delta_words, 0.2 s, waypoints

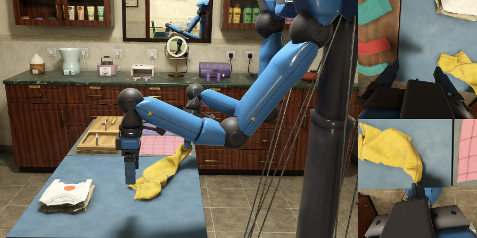R 45 547 1390, -13 96 -23, -4 23 97, 3. L -132 479 984, 0 100 0, -2 0 100, 94. Base. Camera 644, 1 30 95, 100 -2 0

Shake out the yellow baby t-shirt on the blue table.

R right 0 tipaway 0 close 3 L down 4
